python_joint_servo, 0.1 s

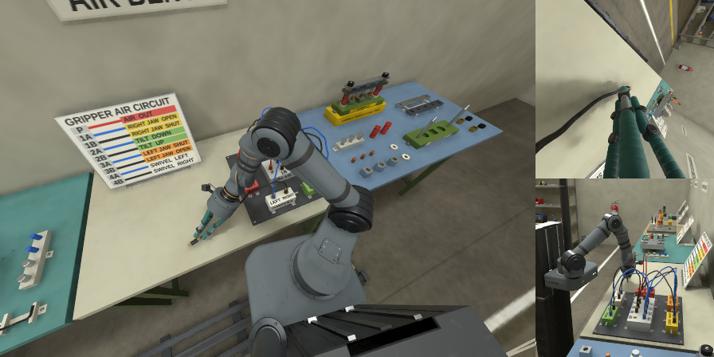R joints 47 -100 45 117 89 47 42, 278 353 39, -30 67 -68, -93 -4 36, 21. Torso joints 742. Base. Head -13 55. Camera 10 153 715, 56 -13 -82, -22 -98 0
arm.servo_j([0.819, -1.753, 0.779, 2.039, 1.557, 0.826, 0.739])
arm.gripper.move(0.021)
torso.move(0.742)
base.move(0.000, 0.000, 0.000)
head.move(-0.221, 0.961)

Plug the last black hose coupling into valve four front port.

arm.servo_j([0.809, -1.778, 0.819, 2.009, 1.613, 0.813, 0.722])
